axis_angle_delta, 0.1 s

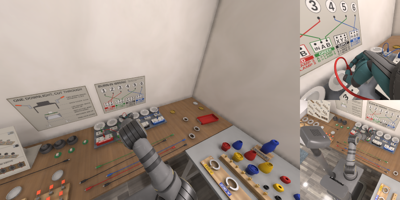R 691 43 134, 74 41 -54, 51 -86 4, 2, tips 15 28 91, 15 47 92, 5 38 53. Base. Camera 20 122 756, 75 -34 -57, -42 -91 0

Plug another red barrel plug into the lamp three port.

position: 0.8 0.6 -4.6; rotation: 0.71 -0.58 -0.39 0.7; gripper: 0.0; thumb: 0.2 1.8 -1.1; index: 0.4 -1.7 -1.2; middle: 0.0 0.0 0.0
base: 0.0 0.0 0.0
